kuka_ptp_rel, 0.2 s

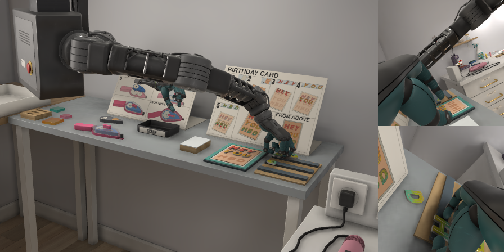R joints 84 50 -107 71 54 -73 104, 639 -476 870, 0 0 -100, 37 -93 0, 19, tips 16 23 106, 17 71 107, 6 44 74, -10 40 66. L joints 81 31 -104 108 18 6 71, 411 -147 1002, -9 -67 -74, -25 73 -64, 12, tips 15 -28 125, 15 -66 126, 6 -44 74, -10 -40 66. Torso joints 355. Base. Camera -424 -1567 1435, 51 81 -30, 85 -53 3

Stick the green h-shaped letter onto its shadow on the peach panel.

R: GRIP(12.4)
R: SET_thumb({thumb_x 1.0, thumb_y 5.2, thumb_z -0.1})
R: SET_index({index_x 1.4, index_y -5.1, index_z 0.1})
L: GRIP(11.5)
